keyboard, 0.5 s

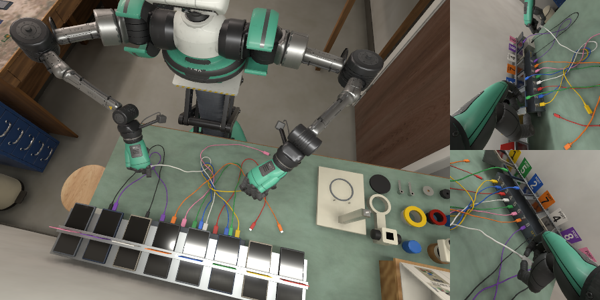R -282 783 289, -8 100 -3, 25 -1 -97, 2, tips 18 34 106, 18 57 108, 6 45 62, -10 43 56, -22 42 51. L 100 677 172, 8 93 -36, 97 0 23, 14, tips 17 -26 106, 17 -68 108, 6 -44 75, -10 -40 66, -21 -39 60. Base. Camera 909, 0 91 42, 100 0 0

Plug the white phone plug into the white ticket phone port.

R> a23 r28 s47 q32 x2
